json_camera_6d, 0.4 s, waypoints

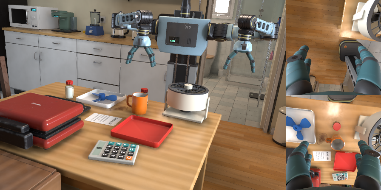R -10 -165 1336, -6 95 30, 95 15 -26, 112, tips 19 -66 131, 19 66 131, -19 66 131, -19 -66 131. L 477 -135 1310, -6 95 30, -95 -15 26, 112, tips 19 66 131, 19 -66 131, -19 -66 131, -19 66 131. Base. Camera 498, 6 -95 -30
{"right": {"position": [-0.010, -0.165, 1.336], "rotation": [0.293, -0.270, 0.917, 0.954, 0.147, -0.261], "gripper": 0.112, "thumb": [0.019, -0.066, 0.131], "index": [0.019, 0.066, 0.131], "middle": [-0.019, 0.066, 0.131], "ring": [-0.019, -0.066, 0.131]}, "left": {"position": [0.477, -0.135, 1.310], "rotation": [-0.293, 0.270, -0.917, -0.954, -0.148, 0.261], "gripper": 0.112, "thumb": [0.019, 0.066, 0.131], "index": [0.019, -0.066, 0.131], "middle": [-0.019, -0.066, 0.131], "ring": [-0.019, 0.066, 0.131]}, "base": [0.000, 0.000, 0.000]}

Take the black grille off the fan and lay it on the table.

{"right": {"position": [-0.010, -0.160, 1.330], "rotation": [0.293, -0.274, 0.916, 0.954, 0.149, -0.260], "gripper": 0.112, "thumb": [0.019, -0.066, 0.131], "index": [0.019, 0.066, 0.131], "middle": [-0.019, 0.066, 0.131], "ring": [-0.019, -0.066, 0.131]}, "left": {"position": [0.478, -0.129, 1.305], "rotation": [-0.293, 0.274, -0.916, -0.954, -0.149, 0.260], "gripper": 0.112, "thumb": [0.019, 0.066, 0.131], "index": [0.019, -0.066, 0.131], "middle": [-0.019, -0.066, 0.131], "ring": [-0.019, 0.066, 0.131]}, "base": [0.068, 0.019, 0.090]}
